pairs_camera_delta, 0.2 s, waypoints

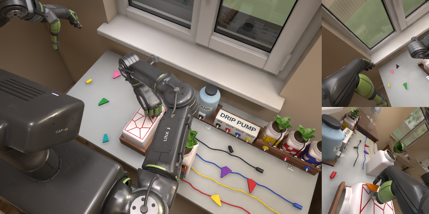R -26 20 1025, 4 62 78, 62 60 -51, 11, tips 15 28 125, 15 63 125, 6 44 71, -10 41 63, -21 39 56. L -312 -238 854, 1 52 86, -46 76 -46, 96, tips 15 12 123, 21 -106 124, 4 -106 125, -13 -107 122, -28 -104 102. Base. Camera 1032, 0 -51 -86

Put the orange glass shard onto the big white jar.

R: position x=+1 y=+2 z=+4 rotation rx=-0.2 ry=+0.3 rz=-0.1 grip=-11 thumb thumb_x=+0 thumb_y=+4 thumb_z=-1 index index_x=+0 index_y=-2 index_z=+0 middle middle_x=+0 middle_y=+0 middle_z=+0 ring ring_x=+0 ring_y=+0 ring_z=+0 little little_x=+0 little_y=+0 little_z=+0 | L: position x=+0 y=+0 z=+0 rotation rx=+0.0 ry=+0.0 rz=+0.0 | base forward=+0 left=+0 turn_left=+0.0
